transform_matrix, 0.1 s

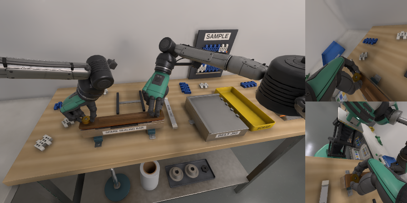R 516 -123 948, 0 2 -100, -80 60 1, 21, tips 16 30 124, 23 65 124, 6 66 125, -10 43 56, -22 42 51. L 520 128 946, 1 -1 -100, -37 -93 1, 20, tips 16 -28 124, 24 -62 125, 6 -66 125, -10 -42 56, -22 -42 51. Base. Head -12 31. Camera 148 -20 1299, 76 -17 -63, -20 -98 3
right matrix: -0.600 -0.800 -0.002 0.516 -0.800 0.600 0.017 -0.123 -0.013 0.011 -1.000 0.948; gripper: 0.021; thumb: 0.016 0.030 0.124; index: 0.023 0.065 0.124; middle: 0.006 0.066 0.125; ring: -0.010 0.043 0.056; little: -0.022 0.042 0.051
left matrix: 0.928 -0.372 0.011 0.520 -0.372 -0.928 -0.012 0.128 0.015 0.007 -1.000 0.946; gripper: 0.020; thumb: 0.016 -0.028 0.124; index: 0.024 -0.062 0.125; middle: 0.006 -0.066 0.125; ring: -0.010 -0.042 0.056; little: -0.022 -0.042 0.051
base: 0.000 0.000 0.000
head: -0.202 0.549

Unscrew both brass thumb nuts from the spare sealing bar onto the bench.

right matrix: -0.421 -0.907 -0.006 0.516 -0.907 0.421 0.008 -0.121 -0.004 0.009 -1.000 0.950; gripper: 0.006; thumb: 0.013 0.046 0.119; index: 0.023 0.059 0.123; middle: 0.006 0.057 0.122; ring: -0.010 0.044 0.055; little: -0.021 0.041 0.052
left matrix: 0.984 -0.179 0.005 0.519 -0.179 -0.984 0.000 0.130 0.005 -0.001 -1.000 0.948; gripper: 0.006; thumb: 0.015 -0.042 0.120; index: 0.023 -0.057 0.123; middle: 0.006 -0.061 0.123; ring: -0.010 -0.043 0.056; little: -0.021 -0.041 0.052
